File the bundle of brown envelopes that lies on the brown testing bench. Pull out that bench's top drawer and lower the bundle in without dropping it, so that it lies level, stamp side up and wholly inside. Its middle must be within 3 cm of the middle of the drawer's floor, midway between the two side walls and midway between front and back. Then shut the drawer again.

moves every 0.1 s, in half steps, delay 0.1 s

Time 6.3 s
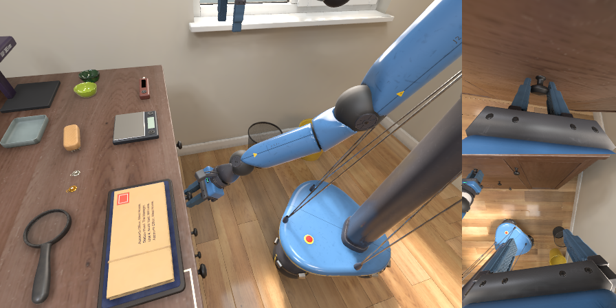C547 R501565447495600497454500589094e579535444 L471664345427567487473489596034e574572347

R504498500 L560500516
L582500522
L594500526
L598498526500502498500
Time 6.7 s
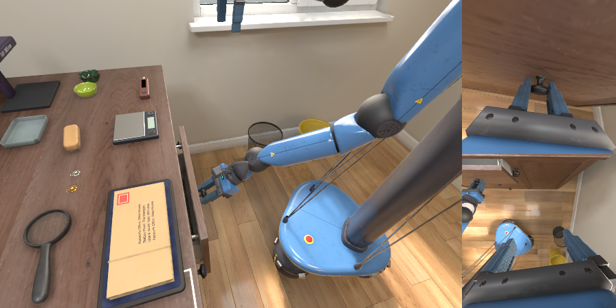C547 R501565447495600497454500589094e579535444 L487664350427567486472489595034e593576346

L598496526500504496500
L598496528
R502498498 L600494528500502498500
R506496500 L602494528
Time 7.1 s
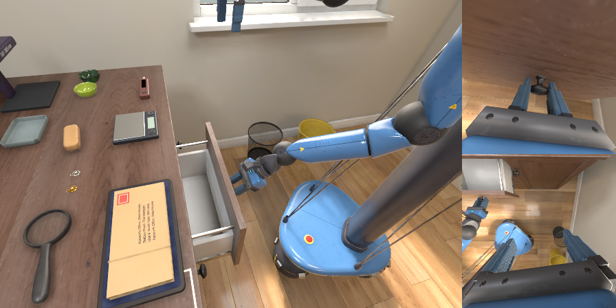C547 R500565447495600497454500589094e579534444 L507664355428568487472490596034e608576343

L602492528
L602492528500500502500
L602492528498498504500
R504498498 L600494528498496506500
